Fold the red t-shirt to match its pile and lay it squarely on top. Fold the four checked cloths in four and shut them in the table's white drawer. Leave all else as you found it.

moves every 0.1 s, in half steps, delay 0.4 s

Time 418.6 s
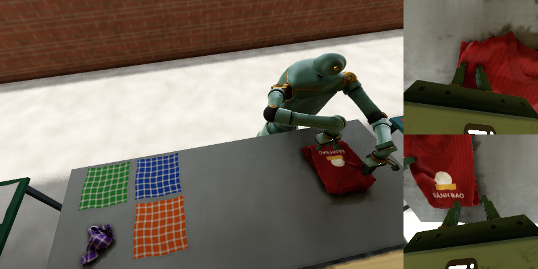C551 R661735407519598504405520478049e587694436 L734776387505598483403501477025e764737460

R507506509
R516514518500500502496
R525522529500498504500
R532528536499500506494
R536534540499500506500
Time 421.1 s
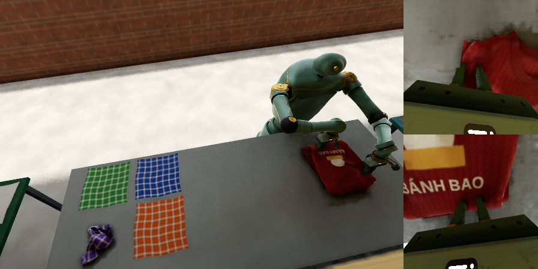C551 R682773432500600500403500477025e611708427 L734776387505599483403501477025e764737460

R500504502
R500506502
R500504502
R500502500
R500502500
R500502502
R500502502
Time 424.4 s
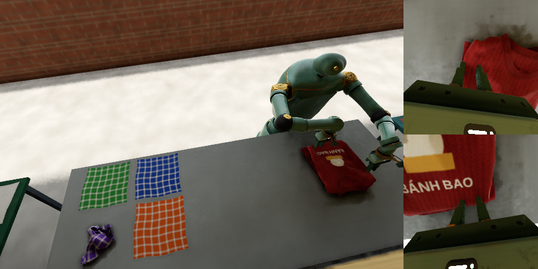C551 R675762430501600501403501477030e602702429 L734762389502599484403498477030e766729459

R469448456501500494504 L511448562509502511504
R467450454501500494500 L511448564507502511500
R467450454501500494500 L511448566507500509500
R467450454501500494500 L511448566507500509500
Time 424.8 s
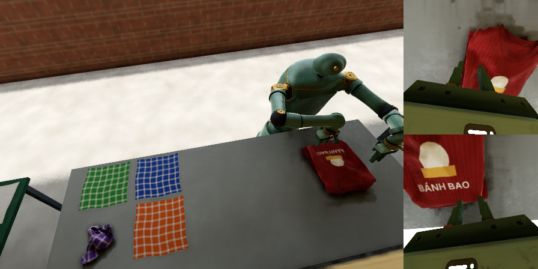C551 R670751424508600503403509477033e593698433 L736751398494599489403492477033e776722463

R469452456501500494503 L511450562507500509503e537470530
R474462463 L508458551505500507500
R483472474500502498500 L506470537506500505500
R489484487 L504484521
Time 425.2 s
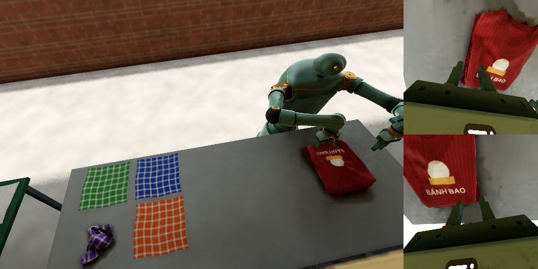C551 R663740414513599504404514477037e588694436 L738740411488599493404486477037e786714470

R496492496500500500500 L501494510
hold
hold
hold
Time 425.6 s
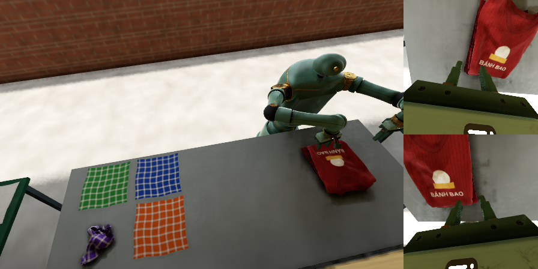C551 R659733407516599504404517477040e587692437 L740732420483599495404483477040e790710474

B500499500
R500500502 B499497500
B498494501
B497491502
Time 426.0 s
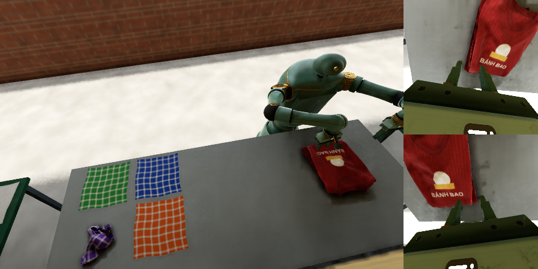C551 R658732407516599505404517477040e587692437 L740732420483599496404483477040e790710474

B496488503
B495486503
B495483503
B494480504
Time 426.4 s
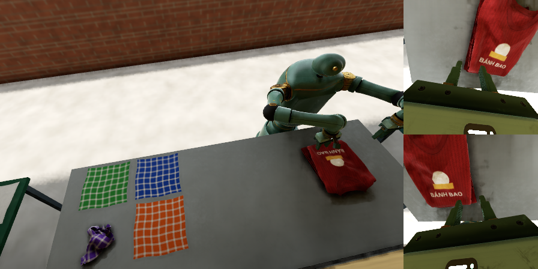C551 R656732407516599504404517477040e585692437 L738732421483599496404483477040e788710474

B493478505
B492476505
B491473506
B490470506
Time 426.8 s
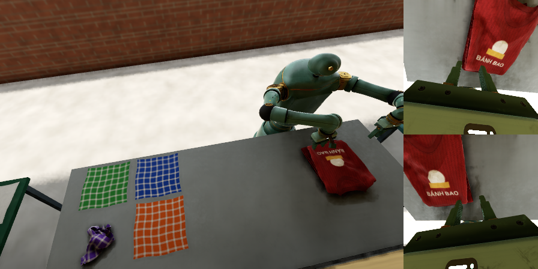C551 R650733408516599505405517476040e579692437 L731732422483599496405483475040e781710476

B490468507
B489466507
B488463508
B488461508
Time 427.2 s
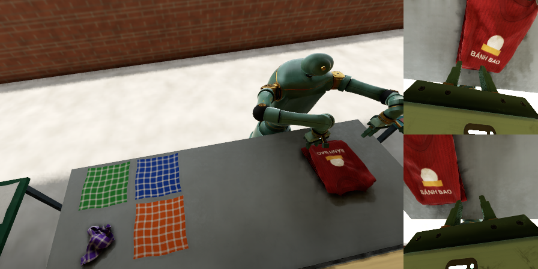C551 R641733408516599505405517474040e569692436 L722732424483599496405483474040e771710479

B488459508
B487457509
B486455510
B485454510
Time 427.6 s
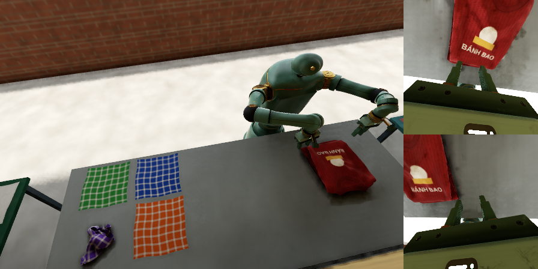C551 R628732409516599505405517472040e555692436 L709732427483599495406483472040e757710483

B484452510
B484450510
B484448511
B483446511
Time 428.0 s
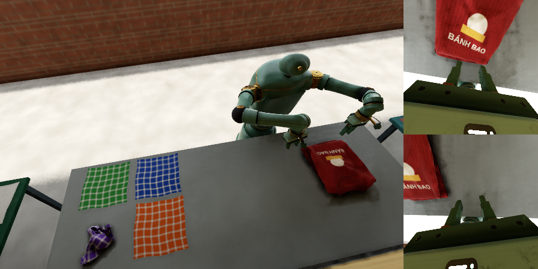C551 R611732410516599506406517469040e539692434 L691732430484599495406483469040e739710487

B482445511
B482444512
B482443512
B482441512
